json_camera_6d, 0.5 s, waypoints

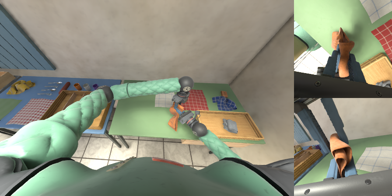R 225 74 749, -56 -63 54, 82 -31 48, 8. L 225 52 720, 3 64 77, 83 -44 34, 24. Base. Head 0 52. Camera 1668, 0 -61 -79
{"right": {"position": [0.225, 0.074, 0.749], "rotation": [0.142, -0.711, -0.689, 0.819, -0.306, 0.485], "gripper": 0.008}, "left": {"position": [0.225, 0.052, 0.720], "rotation": [-0.557, -0.631, 0.540, 0.830, -0.445, 0.337], "gripper": 0.024}, "base": [0.000, 0.000, 0.000], "head": [0.000, 0.907]}

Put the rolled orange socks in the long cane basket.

{"right": {"position": [0.225, 0.073, 0.750], "rotation": [0.144, -0.708, -0.691, 0.819, -0.306, 0.485], "gripper": 0.007}, "left": {"position": [0.226, 0.044, 0.710], "rotation": [-0.554, -0.641, 0.532, 0.832, -0.439, 0.338], "gripper": 0.057}, "base": [0.000, 0.000, 0.000], "head": [0.003, 0.907]}
